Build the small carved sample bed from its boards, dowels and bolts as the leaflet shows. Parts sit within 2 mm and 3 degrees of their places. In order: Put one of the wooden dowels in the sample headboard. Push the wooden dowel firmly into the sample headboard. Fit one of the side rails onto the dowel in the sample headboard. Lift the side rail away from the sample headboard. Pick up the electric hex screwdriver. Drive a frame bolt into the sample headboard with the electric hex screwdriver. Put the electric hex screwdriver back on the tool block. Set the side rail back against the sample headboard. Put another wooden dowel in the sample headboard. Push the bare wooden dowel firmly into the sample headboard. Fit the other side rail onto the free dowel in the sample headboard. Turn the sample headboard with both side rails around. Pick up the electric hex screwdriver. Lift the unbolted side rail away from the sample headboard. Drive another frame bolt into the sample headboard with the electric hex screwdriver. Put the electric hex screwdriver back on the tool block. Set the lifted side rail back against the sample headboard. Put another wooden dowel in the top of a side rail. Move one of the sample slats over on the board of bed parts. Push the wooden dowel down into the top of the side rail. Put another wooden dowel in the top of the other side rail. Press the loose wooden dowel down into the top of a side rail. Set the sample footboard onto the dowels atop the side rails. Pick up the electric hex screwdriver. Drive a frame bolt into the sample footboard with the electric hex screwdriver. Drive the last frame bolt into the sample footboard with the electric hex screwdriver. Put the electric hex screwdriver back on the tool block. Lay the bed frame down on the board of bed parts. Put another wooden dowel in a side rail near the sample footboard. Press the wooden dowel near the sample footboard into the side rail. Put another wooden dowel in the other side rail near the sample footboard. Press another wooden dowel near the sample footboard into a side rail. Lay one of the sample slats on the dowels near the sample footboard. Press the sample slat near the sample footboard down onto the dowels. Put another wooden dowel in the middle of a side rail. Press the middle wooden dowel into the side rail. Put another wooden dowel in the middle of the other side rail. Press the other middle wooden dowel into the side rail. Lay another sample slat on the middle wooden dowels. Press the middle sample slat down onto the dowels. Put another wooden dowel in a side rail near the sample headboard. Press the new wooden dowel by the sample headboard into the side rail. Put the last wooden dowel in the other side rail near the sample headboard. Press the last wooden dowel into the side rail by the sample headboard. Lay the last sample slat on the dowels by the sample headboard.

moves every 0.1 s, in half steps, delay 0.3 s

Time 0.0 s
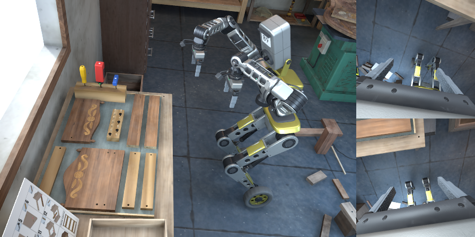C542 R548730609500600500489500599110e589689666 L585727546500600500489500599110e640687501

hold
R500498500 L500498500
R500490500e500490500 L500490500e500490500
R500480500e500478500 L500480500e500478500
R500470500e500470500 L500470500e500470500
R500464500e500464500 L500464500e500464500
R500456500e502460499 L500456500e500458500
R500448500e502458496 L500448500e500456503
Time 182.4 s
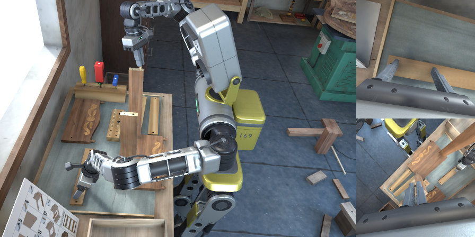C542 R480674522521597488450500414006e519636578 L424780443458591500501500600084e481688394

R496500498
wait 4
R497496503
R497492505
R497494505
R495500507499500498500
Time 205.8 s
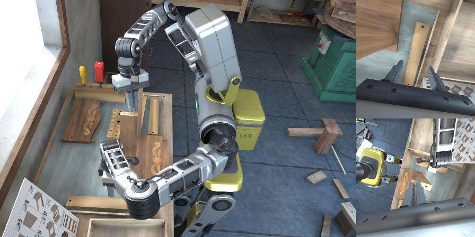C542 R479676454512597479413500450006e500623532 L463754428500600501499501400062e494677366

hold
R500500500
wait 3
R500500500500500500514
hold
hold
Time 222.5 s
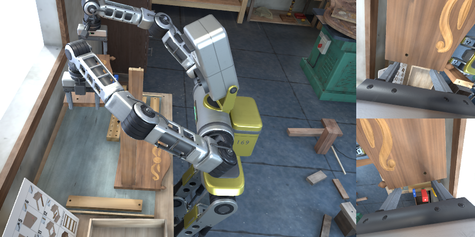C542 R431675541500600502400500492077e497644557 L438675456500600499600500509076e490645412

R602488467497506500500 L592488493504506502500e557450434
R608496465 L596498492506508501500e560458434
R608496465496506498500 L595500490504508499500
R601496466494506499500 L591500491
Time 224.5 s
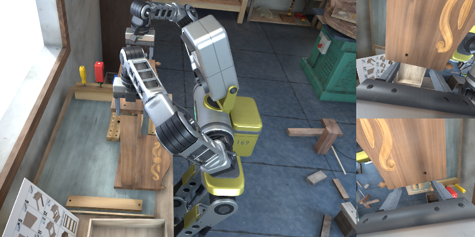C542 R478676531501600502400501500077e524645580 L479676446500600498600500500076e512631384

R500502487 L503504513
hold
hold
hold
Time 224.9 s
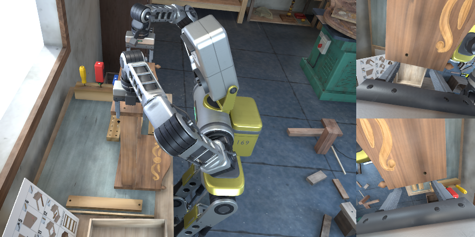C542 R478678531500600502400500500077e524646581 L478678446499600498600501500076e511632383

R502500493 L505500509
R502500499 L505498503
R501494507 L503494495
R503486516e511498504 L504486486502502499500
R501472514 L500472484
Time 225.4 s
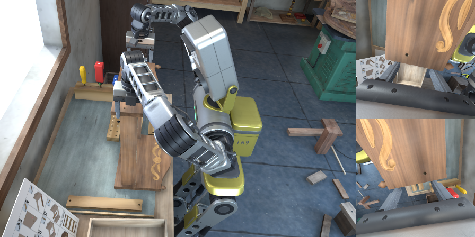C542 R478678531500600501400500500076e524646581 L478678446499600499600501500076e511632382

R499462508 L501462492
R498464491 L501464507
R498472476 L500472526
R497488467 L499490537500498500500
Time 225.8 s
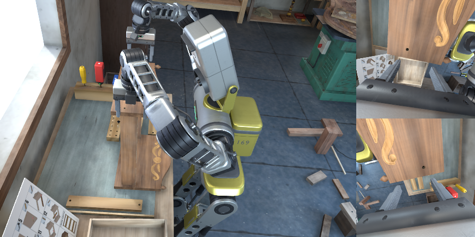C542 R478672533501600500400501500076e525644581 L479672443500600500600500500076e513631381

R496504463500498500500 L500506541
R497518467 L499520534
R498526478 L499526524
R500528490 L500530513
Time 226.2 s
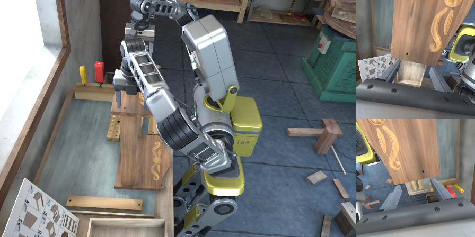C542 R478670526501600500400501499076e523640576 L479670452500600500600500500076e511629388

R500530497 L501530504
R500526500 L499526498
R500524500 L499528498
R500524500 L499528498500500500500
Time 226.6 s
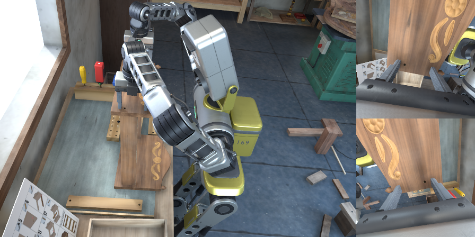C542 R478675524500600500400500499077e521641577 L479675454500600500600500500076e509630389

R500526500 L499530498
hold
hold
R500520500e503498503 L499526498e503496497
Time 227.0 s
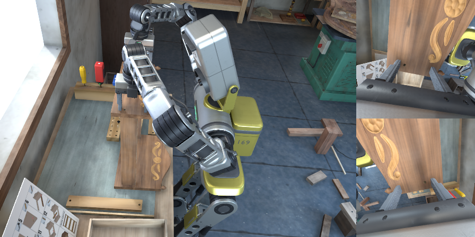C542 R478676524500600500400500499076e521642577 L479676454500600501600500500076e509630389

R500508500e503486503 L499512498e503482497
R500490500e501472504 L499494498e499472496
R500472500e500464503 L499476498e496464495
R500466500e498464501 L500466500e499464496
R500480500e498478501 L503478500e500476497
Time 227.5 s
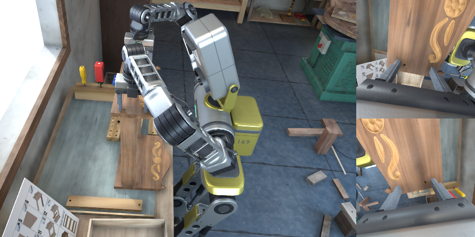C542 R478676524500600500400500499076e522639577 L479676454500600500600500500076e509627389

L500494500
hold
R500498500
hold
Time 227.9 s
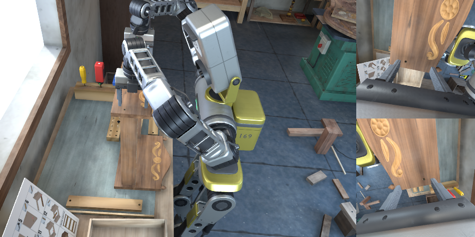C542 R478671524501600500400501499076e522634578 L479671454500600500600500500076e509621388

hold
R500500500500500500487 L500500500500500500506
R498492501500498500500 L499492498
R498484504500494500500 L499484496503500500500
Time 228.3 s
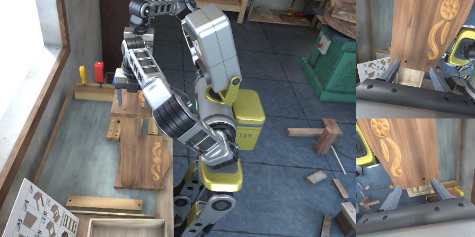C542 R478670524501600500400501499076e522634578 L479671454500600500600500500076e509622388

R490484516500480497500 L500486487513500500500
R475490533499462493500 L500492474524500498500
R459504551500440487500 L499510454537500498500
R447520568500422484500 L498528440550500498500
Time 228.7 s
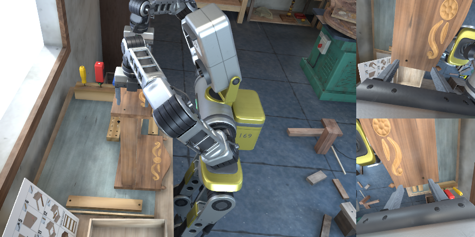C542 R477668524501600500400501495063e521634577 L479669453500600502600500500082e510622385

R442530575501414482500 L501540443556500499500
R442534575501412482500e465522492 L502546458557500498500
R442544578499412483500e470514488 L499552480558500499500
R442554578499412483500e470516488 L497560500561498500500
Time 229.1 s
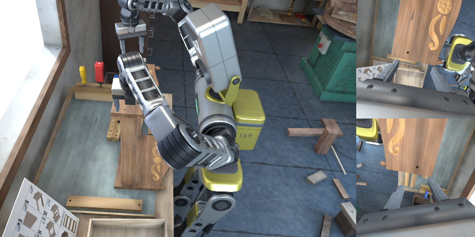C542 R466671539513599503420512441063e514640578 L479673441500592539600499500082e517638361

R443566576499412483500e472514487 L496566514561500500500
R445574575499412483500e473518488 L495568519561500500500
R446576574500414484500 L494572515561500500500
R447576571500416484500 L492576506560500501500
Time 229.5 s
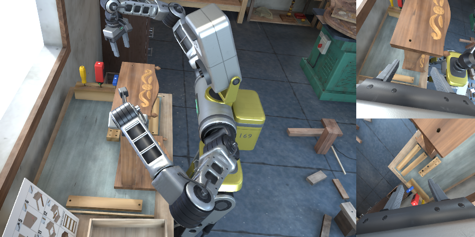C542 R455680554521597512468518407063e507643575 L478685440501569572600499500082e526661345

R444576571500414484500 L490576498558498502500
R441576570499410486500 L491574492552498501500
R438576570499408486500 L492560493541498503500
R435576573499406486500 L495540497528500503500
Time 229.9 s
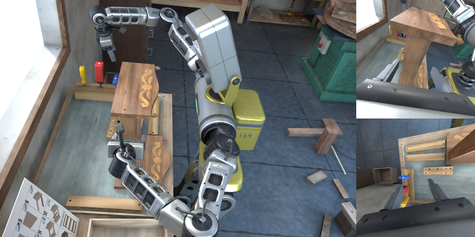C542 R443697570522594525533517407063e500651573 L477701442501529596600499500082e530677342

R437570568499408486500 L497522497517500502500
R442564562500416487500
R455550546500434490500
R468534531501454494500
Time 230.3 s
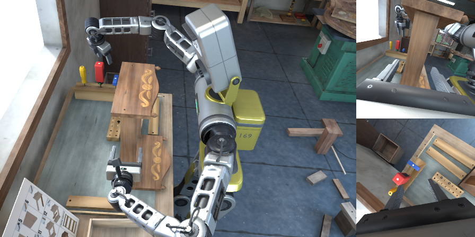C542 R428716588510593536591506458063e495660571 L475713440499500600600500501082e527685343

R480518516500474497500
R491506505500490500500
hold
hold
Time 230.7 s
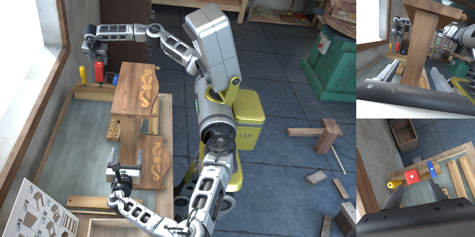C542 R421724595502592538600500494063e491666569 L475713441499500600600500501082e527685343

R501512504 L501502514
R501528507 L503502529499502498500
R501544514 L503500542
R499554518 L500500548e467500513
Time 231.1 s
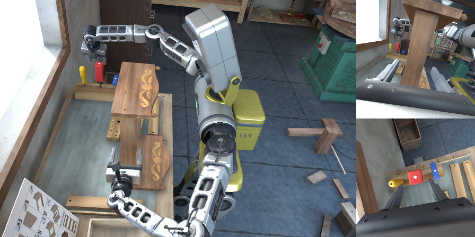C542 R421725595501592538600501495063e491666569 L476713442499500600600500501082e527685343

R501556520 L499502547e468506515
R501554520 L498500540e474506513
R501548520 L503500529
R500542516 L501500517
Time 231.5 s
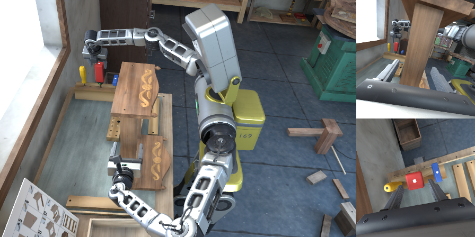C542 R421734599502592538600501494063e490672569 L476713450500500600600500500082e520686346

R500530513 L499500508
R501518507 L500500503
R500510503
hold
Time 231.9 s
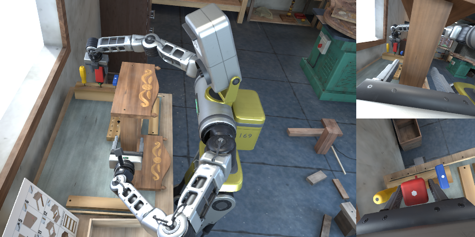C542 R421744603502592538600500494063e489678567 L476713456500500600600500500082e517687348

hold
hold
R500498500500500500460 L500500500500500500460
R500498500500500500460 L500500500500500500460
